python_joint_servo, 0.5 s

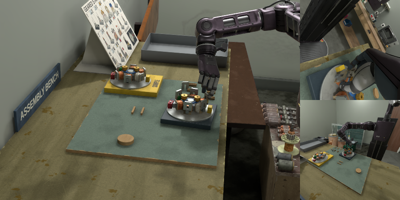R joints 71 80 -83 100 126 -79 -110, 372 -299 89, 15 13 -98, -47 88 4, 21, tips 13 16 105, 13 63 106, 5 37 61, -9 34 52, -18 33 48. Torso joints 673. Base. Camera 245 1136 734, 19 -88 -43, -97 -22 3
arm.servo_j([1.247, 1.388, -1.441, 1.738, 2.201, -1.372, -1.911])
arm.gripper.move(0.021)
arm.move_thumb(0.013, 0.016, 0.105)
arm.move_index(0.013, 0.063, 0.106)
arm.move_middle(0.005, 0.037, 0.061)
arm.move_ring(-0.009, 0.034, 0.052)
arm.move_little(-0.018, 0.033, 0.048)
torso.move(0.673)
base.move(0.000, 0.000, 0.000)

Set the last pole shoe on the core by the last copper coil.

arm.servo_j([1.257, 1.458, -1.401, 1.648, 2.210, -1.278, -1.676])
arm.gripper.move(0.023)
arm.move_thumb(0.013, 0.015, 0.105)
arm.move_index(0.013, 0.064, 0.106)
arm.move_middle(0.005, 0.037, 0.062)
arm.move_ring(-0.009, 0.034, 0.054)
arm.move_little(-0.018, 0.033, 0.050)
